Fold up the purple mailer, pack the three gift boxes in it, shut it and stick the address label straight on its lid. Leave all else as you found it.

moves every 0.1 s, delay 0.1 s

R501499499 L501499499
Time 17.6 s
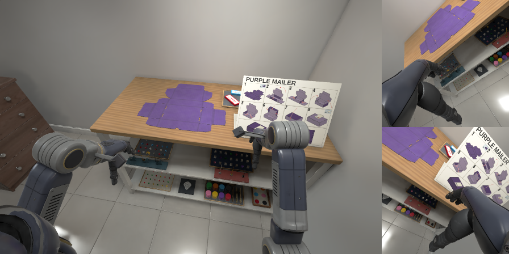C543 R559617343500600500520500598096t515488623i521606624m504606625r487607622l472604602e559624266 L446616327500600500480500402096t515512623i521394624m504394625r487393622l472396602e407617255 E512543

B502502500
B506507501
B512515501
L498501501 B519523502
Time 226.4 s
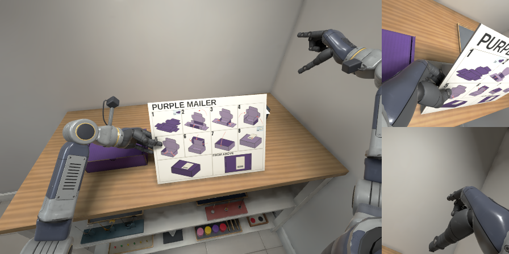C542 R594545394460555573490418556071t515488623i515604624m506544575r490540566l479539560e607591287 L474606347589544490515450415000t516458622i521445624m505444624r488444622l472445609e419618266 E490542

R499530502t500505502i500498501 L499500499
R500530503501500500500t500512502i500495501m500500498r500500499l500500499
R500530503t500504500i500501499m500500499r500501500l501500500 Lt502488495m499502500r500504498
R500531502t500504500i500495500e491516495
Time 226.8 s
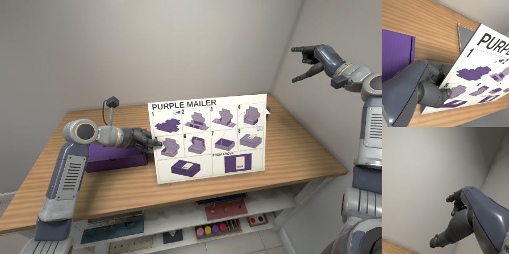C542 R594557395460555573490418556062t515495625i515598626m506544574r490540566l479539559e603598286 L474606347589544490515450415000t516458622i521445624m505444624r488444622l472445609e419618266 E490542

R500532502501500500500t500501499i500498499m500500501l500500501e491516494
R500532503t500503500i500493500
R499531503t500504500i500497500
R499530503501501500500t500508500i500493500r500499500
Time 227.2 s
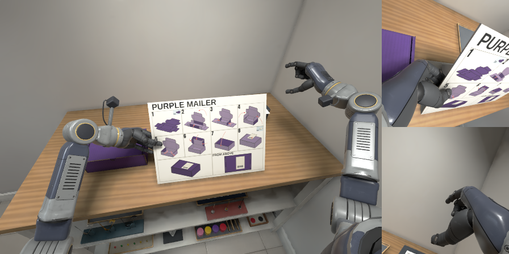C542 R595571397460554574490417555054t515500625i515593626m506544574r490541566l479539560e599606283 L474606347589544490515450415000t516458622i521445624m504444624r487445622l472445609e419618266 E490542

R500530503t500509500i500497500
R501531503501500500500i500493500
R500531503t500502500i500497500
R500531502501500500500t500512499i500486499m500500497r500501498l501501498
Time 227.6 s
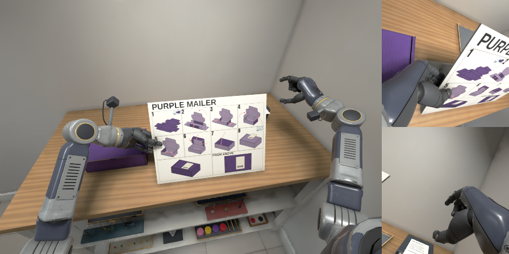C542 R595585399460553575490416554042t515509625i516587626m506544574r490540566l478539560e594611282 L474606347589544490515450415000t516458622i521445624m504444624r487445622l472445609e419618266 E490542

R500531503t500505500i500496500m500499500r500501500l501500500e492506499
R500531503t500510500i500494500e493505500
R500530503501501500500t500502500i500495500m500500502r500500501l500500501e492505501
R500530503t500506500i500495500
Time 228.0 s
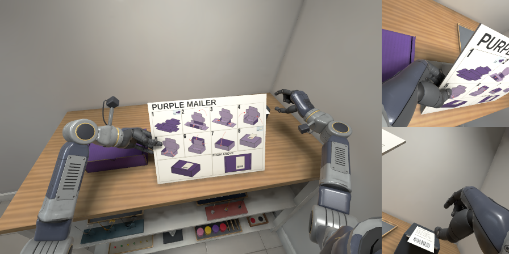C542 R595599401460552575490416553030t515516624i515579626m506543574r490541566l479539560e590615282 L474606347589544490515450415000t516458622i521445624m504444624r487445622l472445609e419618266 E490542

R500526502t500503500i500495500
R500521501t500504500i500495500
R499511500t500504500 Lt501487495i499509497m501503499r501503499l500501500
Rt501510498i501490498m500500498r500500499l500500499
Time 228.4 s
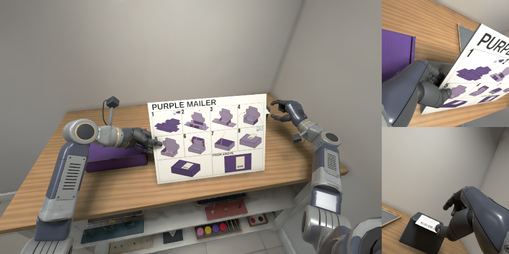C542 R596611402461551576491415552022t515521625i516572626m506543575r490541566l479539560e586616283 L474606347589544490515450415000t516458622i521445624m504444624r487445622l472445609e419618266 E490542

Rt500502500i499499500m500500499r500499500l500499500
hold
R500499499m500500501
hold
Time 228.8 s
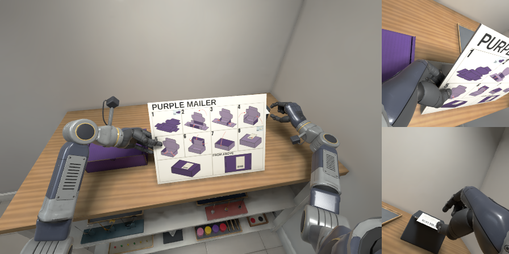C542 R596612402461552576491415553016t515525624i515569626m506543573r490540566l479538560e586616283 L474606347589544490515450415000t516459622i521446624m504445625r488445622l472446609e419618266 E490542

R498504502r500501500l500501500
R495515507
R494520510
R494517511
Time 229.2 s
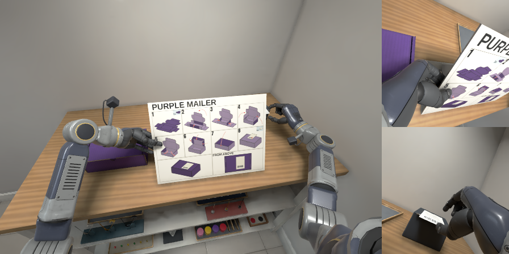C542 R595616404461552576491415553017t515525624i515569626m506543574r490540566l478539560e585616284 L474606347589544490515450415000t516459622i521446624m504445625r488445622l472446609e419618266 E490542

R493511511t500501500i500499500
R494506510
R494503509t500504499i500496499
R494501510t500501500i500498500
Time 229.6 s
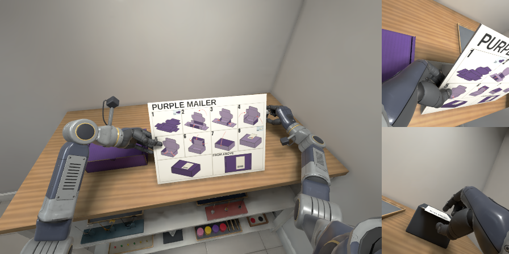C542 R592621409461551576491415553016t515525624i515569626m506543574r490541566l478539560e584613289 L474606347589544490515450415000t516459622i521446624m504445625r488445622l472446609e419618266 E490542

R495500507i500499500
R497499502
Lt501486495m500504499l500501500
Rt500504500i500495500
R500499499t500505500
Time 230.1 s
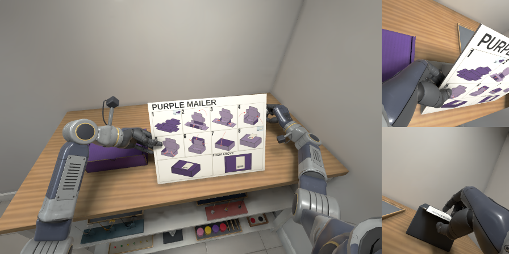C542 R591622412461552576491415553014t515526624i515567626m506543574r490541566l478539560e583611292 L474606347589544490515450415000t516459622i521446624m504445625r488445622l472446609e419618266 E490542

Rt500502499i500497499
Rt500507498i501493498m500500499r500500499l500500499
Rt500502499i500497499m500501500
Rt500505499i501494499m500500498r500500498l501500498
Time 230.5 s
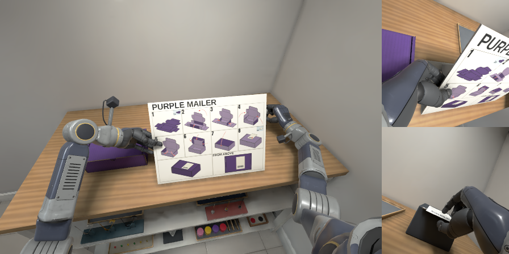C542 R591622412461552576491415553007t515531624i516562625m506543574r490541566l478539560e583611292 L474606347589544490515450415000t516459623i521446624m504445625r488445622l472447609e419618266 E490542

Rt500500501i500500501m500500501r500500501l501500500
Ri500499501
Rt499500501
Rt500499500i499500500
Rt500506499i500495499m500500499r500500499
Rt500502500i500499500m500500499r499500500
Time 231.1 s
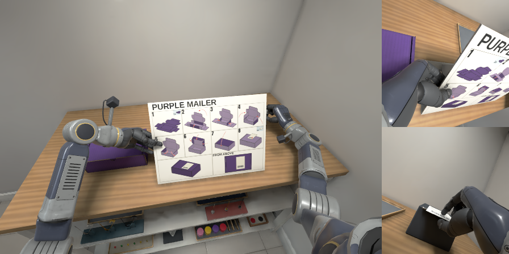C542 R591622412461552576491415553003t515533624i516558625m506544574r490540566l479539559e583611292 L474606347589544490515450415000t516459623i521446624m504445625r488445622l472447609e419618266 E490542

Rt500503499i500497499r500500499
Rt500499501i500502501m500500501r500499500
Rt500502499i500497499m500500501r500500499 Lm500504497r500502499
Rt500500501i500500501r500500501
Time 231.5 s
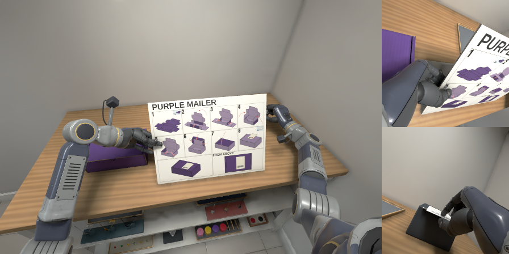C542 R591622412461552576491415553000t515536623i516556625m506544574r490540566l479539559e583611292 L474606347589544490515450415000t516459623i521446624m504445625r488445622l472447609e419618266 E490542

Rt500503501i500497501
Ri500497501
Rt500504500i501495499
Rt500505499i501497499
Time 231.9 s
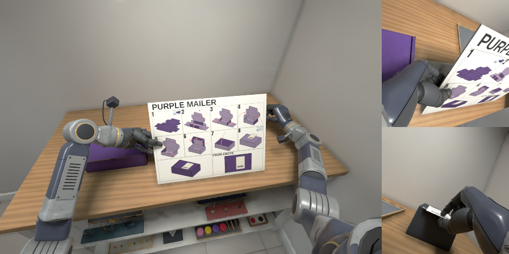C542 R591622412461551576491415553000t515537625i516555627m506544574r490540566l479539559e583611292 L474606347589544490515450415000t516459623i521446624m504445624r487445622l472447609e419618266 E490542

Rt500507497i501491497m500500499r500500499
Rt501512496i502486495m500500497r500500497l500500498
Rt501514495i503481493
Ri503482493m500500497r500500497l501500497
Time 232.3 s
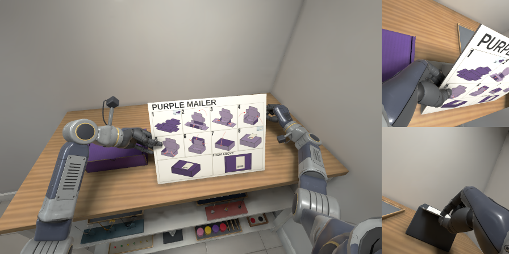C542 R591622412461551576491415552000t515540624i516554626m506544573r490540566l479539559e583611292 L474606347589544490515450415000t516459623i521446624m504445624r487444622l472447609e419618266 E490542

Rt501512496m500500497r500500497
Ri503484494m500500497r500500497l501500498
Rm500500497r500500497l500500498
Rm500500497r500500497l500500498
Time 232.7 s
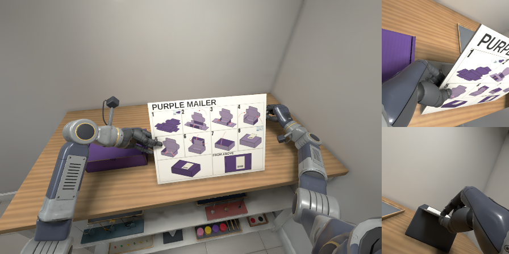C542 R591621412461551577491415552000t515541624i516553626m506544569r490540562l480539556e583611293 L474606347589544490515450415000t516459623i521446624m504445624r487445622l472447609e419618266 E490542

hold
Rm500500497r500501497l500501498
R499498499
R499492500i502483493m500500497l500501498
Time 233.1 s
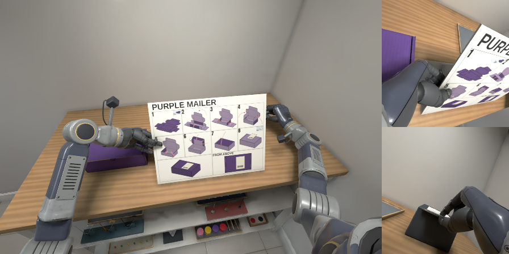C542 R591621412461551577491415552000t516541624i517553626m506544566r491540559l479540553e583611293 L474606347589544490515450415000t516459623i521446624m504445624r487445622l472447609e419618266 E490542

R499486500m500501498r499501499
R499481500
R499477501
R499474502t502512495i503486494r500501499l500501499e507494502 Lt501485494i500509496r500501500
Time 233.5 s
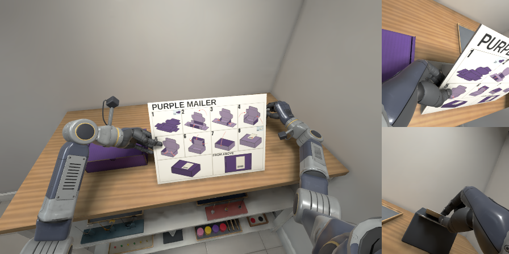C542 R591616413461552576491415553000t515541624i517551625m506545563r490541557l479541552e584611292 L474606347589544490515450415000t516459623i521446624m504445624r487445622l472447609e419618266 E490542

R498471504e508492503
R498468505e507490506
R499466506e506489507
R499466505e507488508
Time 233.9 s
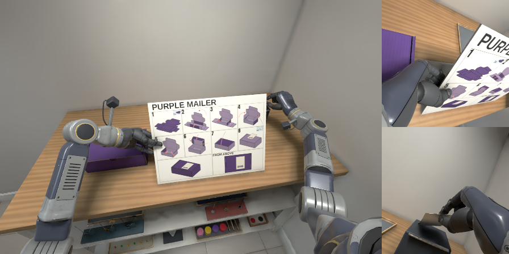C542 R590605415461552576491415553000t517541624i521550625m506545563r490542556l478542551e586608293 L474606347589544490515450415000t516458623i522446624m504445624r487444622l472447609e419618266 E490542

R499466501501500500500e508491504
R500464493
R501461484
R503456479
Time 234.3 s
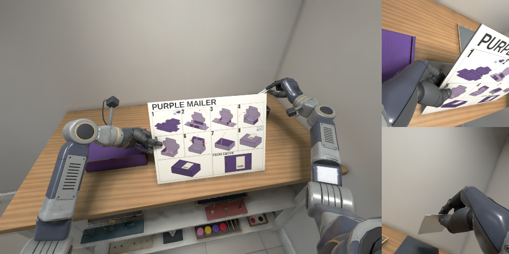C542 R590590416461551576491415552000t516541623i521550625m506545563r490542556l478542551e590605294 L474606347589544490515450415000t516458623i522446624m504445624r487444622l472447609e419618266 E490542

R503453476t503512496i498486494r500501500
R503450475e520488490
R503450475499499500500t504509497i499488495e522484491 Lm500504498r501503499
R503452476t506512496e521481494
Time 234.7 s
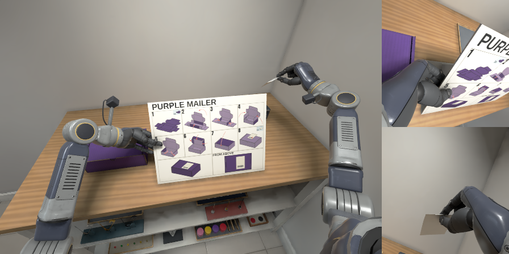C542 R592570406461551577491415552000t514541624i517551625m506545563r490543556l478542551e598602289 L474606347589544490515450415000t516458623i522446624m504445624r487444622l472447609e419618266 E490542

R503456478498499500500t507512496
R503461481497499500500
R502469485
R501476488498500500500
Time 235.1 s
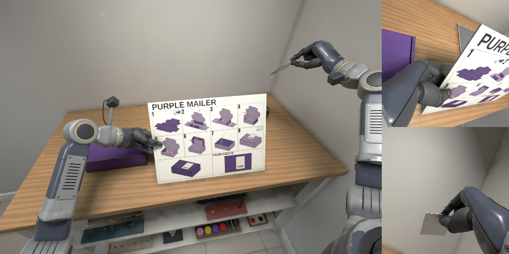C542 R594551397460554574490417555000t515541624i517551625m506545563r490543556l478542551e606594286 L474606347589544490515450415000t516458623i522446624m504445624r488444622l472447609e419618266 E490542

R500484492
hold
R499498498
hold
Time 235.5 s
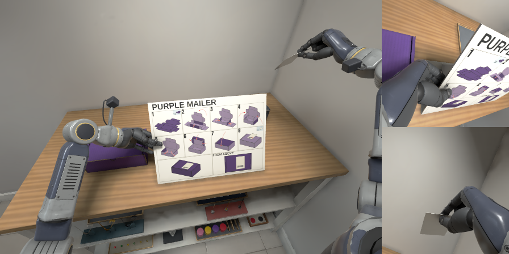C542 R595544394460555573490418556000t515541624i517551625m506545563r490543556l478542551e609589286 L474606347589544490515450415000t516458623i522446624m504445624r488444622l472447609e419618266 E490542

R499499499
L504499500
L514499501e501498504
L524499503e504497507
L529499504i499510496m500504499r500501500e507497509
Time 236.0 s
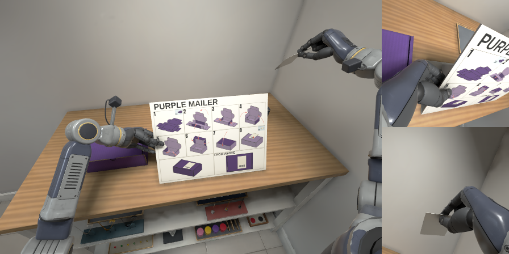C542 R595544394460555573490418556000t515541624i517551625m506545563r490543556l478542551e609590286 L477606347589544490515450415000t516458623i522446624m504445624r488444622l472447609e419617267 E490542

L531500504
L531500504
L531500504r500503499
L531499505
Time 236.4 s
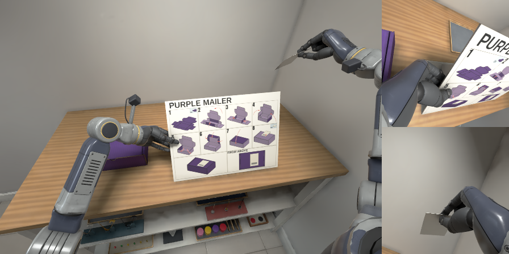C542 R595544394460555573490418556000t515541624i517551625m506545563r490543556l478542551e609590286 L490606350589544490515450415000t516458623i522446624m503445625r488444623l472447609e423616271 E490542

L532499505
L532500505
Rt507512495i502488495 L532499504
L531499504e511493512
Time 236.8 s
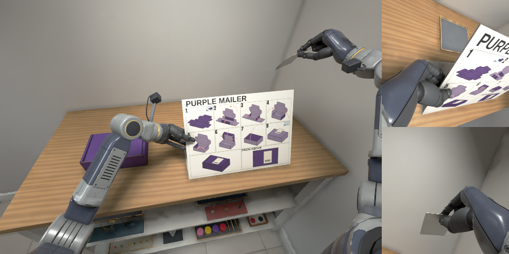C542 R594544394460555573490418556000t515541624i517551625m506545563r490543556l478542551e609590286 L504606352589544490515450415000t516459623i522446624m503445625r488445622l472447609e429614277 E490542

L531500504e512492512
L531499504e514492512
L532499504e516492512
L532499504e517491512
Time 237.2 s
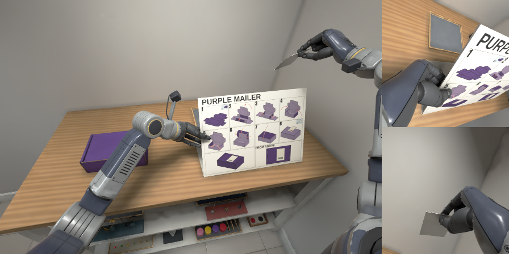C542 R594544394460555573490418556000t515541623i517551625m506545563r490543556l478542551e609590286 L518606355589544490515450415000t516458623i522446624m503445625r488445622l472447609e434610282 E490542

L531499504e518491511
L531499504e518490510
L528499504
L525500503
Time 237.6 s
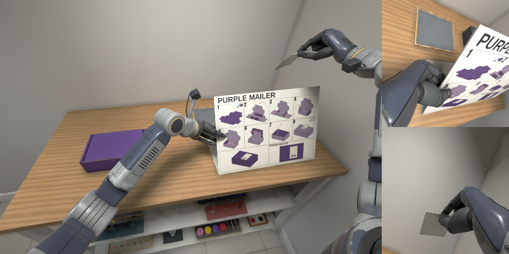C542 R594544394460555573490418556000t515541623i517551625m506545563r490543556l478542551e609589286 L532606357589544490515450415000t516458623i522446624m503445625r488445622l472447609e442606287 E490542

L518499502t501492497i499505498m501502499r500501500
Lt499500500i500500501m500500501r500499500
Lt500501500i500498500m500498500r500498500l500498500
Lt500503500i500497500m499497500r500497500l500497500
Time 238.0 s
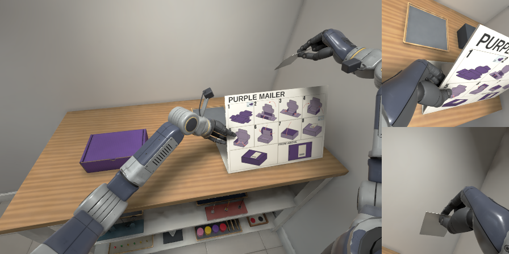C542 R594545394460555573490418556000t515541623i517551625m506545563r490543556l478542551e608590286 L540606359589544490515450415000t516459623i521445625m504445625r487444623l472447609e447604290 E490542

Lt500503499i500496499m500496499r500496500l500495500
Lt500503500
Lt500503500i500498500m500497500r500495499l500493500
Lt500504501i500498500l500493500
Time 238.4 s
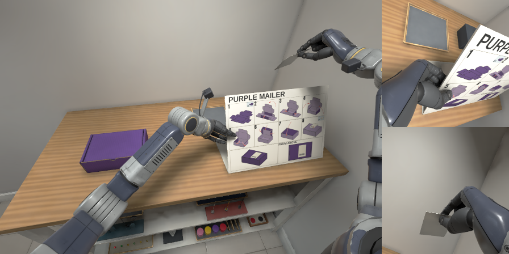C542 R594544394460555573490418556000t515541623i517551625m506545563r490543556l478542551e609590286 L540606359589544490515450415007t516463623i522441624m503441625r487441623l472443609e447604290 E490542

Lt500507501i500495501m500495500r500494499l500493500
Lt500507501m501495500r500496500l500494500
Li499496501
hold
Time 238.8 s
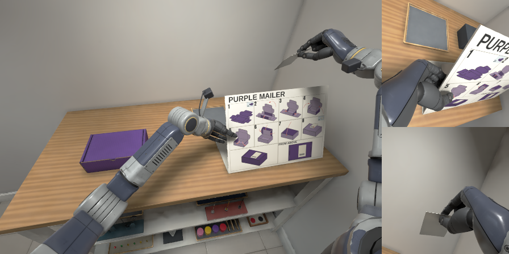C542 R594544394460555573490418556000t515541623i517551625m506545563r490543556l478542551e609590286 L540606359589544490515450415017t516469624i522437625m503436625r487435621l472434609e447604289 E490542

Lt500505500i500495500m500496500r500496500l500496500
Li500496500
hold
hold
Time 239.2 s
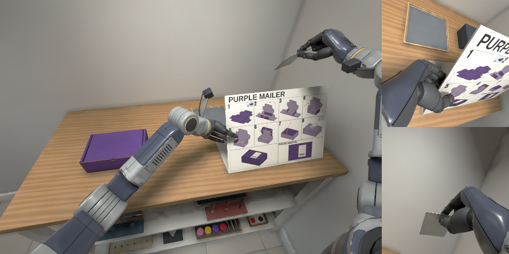C542 R594544394460555573490418556000t515541623i517551625m506545563r490543556l478542551e609590286 L540606359589544490515450415027t515474624i521432625m504432625r487431622l472430609e447604289 E490542

Lt500504500i500496500m500496500r500496500l500496500
hold
hold
hold
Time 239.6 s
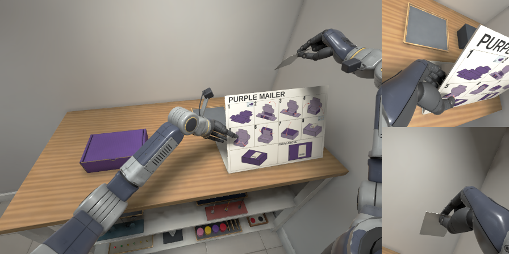C542 R594544394460555573490418556000t515541623i517551625m506545563r490543556l478542551e609590286 L540606359589544490515450415035t515478624i521428625m504427625r487427622l472426609e447604289 E490542

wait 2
R493499497 L496500498t500501501i500499500l500498500
R483500495500500501500 L489500497
R471502492500501502500e499509495 L479499495t500503500i500497500m500497500r500498500l500497500
R461504490499502503500 L472499494
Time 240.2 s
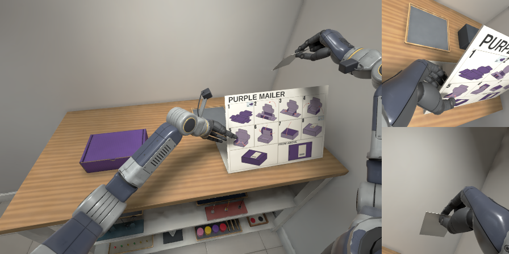C542 R591545393460555573491418556000t515541623i517551625m506545563r490543556l478542551e608591286 L538607358589544490515450415037t515480625i521427625m504427625r487427622l472424609e446605289 E490542

R453507489499502503500 L468499493t500504500i500496500m500496501r500496500l500497500
R447511487500502503500 L466499493m500498500
R443513486500502504500 L463499495502502501500t500501500i500499500m500499500r500499500e478505490
R442514486500502504500 L460498498504506503500
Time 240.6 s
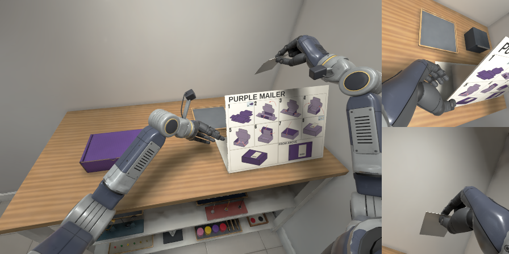C542 R572548389460554574496418557000t515541623i517551625m506545563r490543556l478542551e606597283 L525606356590544491515450415045t515483625i521423625m504423625r487423622l472421609e438609285 E490542

R442514486499502503500 L455497500507511506500t500499500i500501500m500501500r500501500l500501500
R442515486499502503500 L448497501509515508500i500501500
R442515487500502503500 L443495502511517509500t500497500i500502500r500501500l500502500
R443516487500501502500e463522508 L442495502512519510500t500492499i500504500m500501500
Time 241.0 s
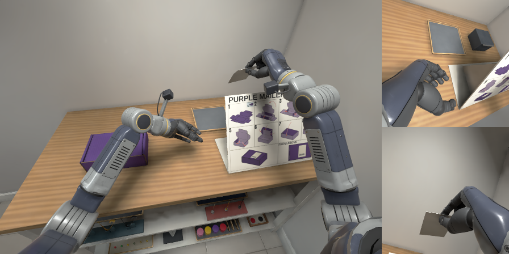C542 R547555383459552575502419558000t515541623i517551625m506545563r490543556l478542551e594608285 L505606356584552483506459409044t515483624i521424625m504424625r487423622l472421609e428609282 E490542

R443516486499501502500e463519506 L442495501513519511500t500497500i500502500r500502500
R444517486499502502500e461518505 L442495501513519511500t500501500m500501500
R444517487500502502500e461517502 L442495501513520511500t500502500m500502500l501501500
R444518487e462514500 L442496501513520511500r500501500
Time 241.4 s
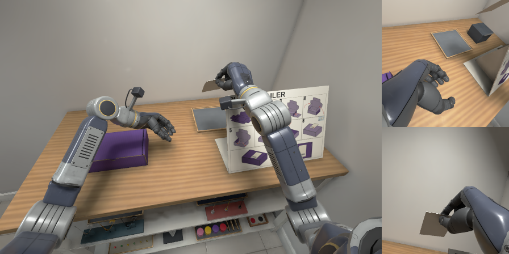C542 R522562377459551575507419559000t515541623i517551625m506545563r490543556l478542551e578618288 L479605356568568473485476404038t515479624i521426625m504425625r487425622l472423609e418604281 E490542

R444519487500501501500e464511498 L443496501513520511500t500498500i500502500m501500500r500501500l500502500
R445520487500502502500e466509497 L443496500513521511500t500493499i500504499m500501500r500501500
R445520487500502502500e469506498 L443495500514521512500t500498500i500502500r500502500l500502500
R445521487e471503500 L443495500514520512500t501492499i500504500m500503500
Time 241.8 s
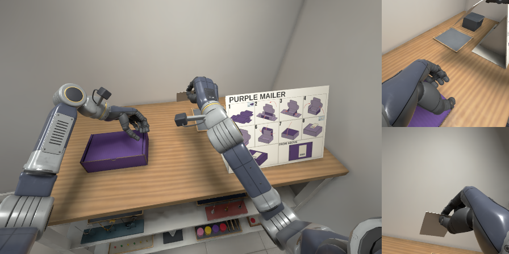C542 R497571372459550576510420559000t515541623i517551625m506545563r490543556l478542551e562623287 L453604357546583470459490410035t515478624i521428625m504426625r487426622l472424609e409595281 E490542

R446521487500501501500e472501502 L444496500514521512500t500501500i500500501m500500501r500502500l500502500
R446521488500501502500e473498504 L444496500514521512500t500495500i500503500m500501500l500501500
R446521488500501503500e472495506 L444496500514521512500t499504501i500499500m500502500r500501500l500501500
R447522487500501502500e471493507 L445496500514521512500
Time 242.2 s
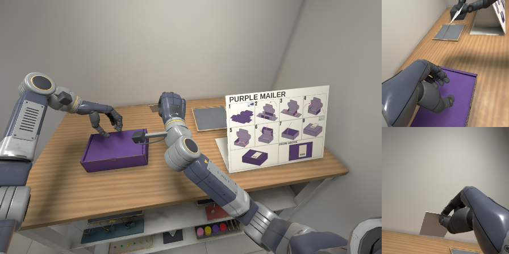C542 R473580367459550577513420559000t515541623i517551625m506545563r490543556l478542551e550623287 L427602358522595478434498425030t515474624i521430626m504428626r487428622l472426609e402585282 E490542

R447521487500502502500e469490508 L450497499512519511500t500503501i500499500r500501500l500501500
R448521488500502502500 L456497499511516509500t500501500
R452520489500501502500 L465498499509512507500
R459519490500501502500 L473498499506509505500
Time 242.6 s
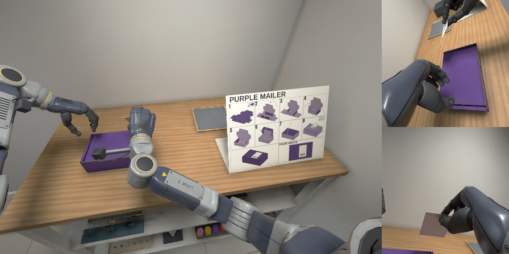C542 R449590362460548578517421558000t515541623i517551625m506545563r490543556l478542551e536619290 L404602358503600492416498446031t515476625i521430625m504430625r488429622l472427609e398575282 E490542

R468516492500501502500 L484498499503506504500
R477513494500500502500 L495498499
R486508496 L501499499501500501500
R495503498
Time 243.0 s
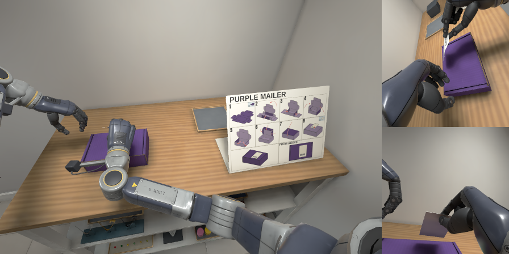C542 R434598358459547578520421558000t515541623i517551625m506545563r490543556l478542551e525615290 L395601358497600498411497454031t515476624i521430625m504430625r488429622l472427609e398570283 E490542

hold
hold
hold
hold
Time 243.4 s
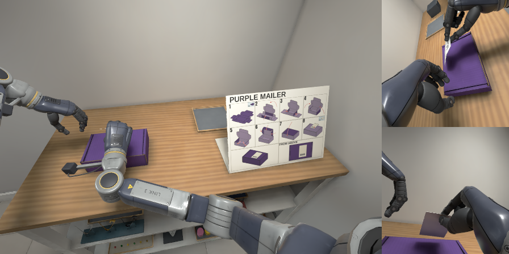C542 R432599358459547578520421558000t515541623i517551625m506545563r490543556l478542551e524614290 L395601358497600499411497454031t515476624i521430625m504430625r488429622l472427609e397571282 E490542

hold
R503500499 L503499499
R503500500
hold
hold
